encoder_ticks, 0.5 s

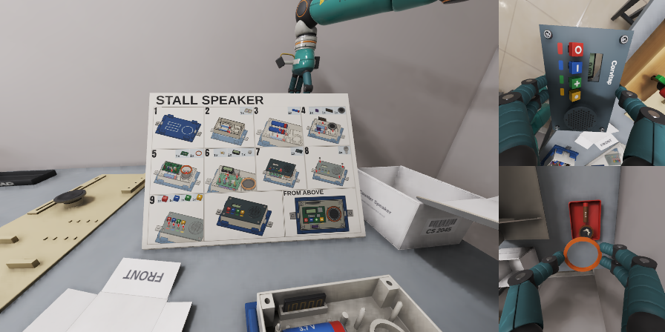R joints 85 90 -72 61 -79 95 -148, 456 -593 238, 1 0 -100, 76 -65 0, 50, tips 0 -34 145, 12 33 146, -12 33 146. L joints 90 87 -84 132 -86 76 55, 335 269 134, 0 1 -100, 99 -17 0, 97, tips 0 58 145, 12 -56 147, -12 -56 147. Torso joints 481. Base. Head -46 22. Camera 173 -67 254, 64 -67 -37, -72 -69 0
3018,3068,1226,2746,1151,3129,365,50,0,-34,145,12,33,146,-12,33,146,3076,3032,1094,3551,1073,2913,2669,97,0,58,145,12,-56,147,-12,-56,147,481,0,0,2048,1524,2298

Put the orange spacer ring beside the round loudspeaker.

3115,3077,1275,2877,1157,3249,535,35,0,-22,143,12,25,145,-12,25,145,3077,3032,1094,3551,1074,2913,2670,82,0,12,139,12,-20,144,-12,-23,144,481,0,0,2048,1524,2298
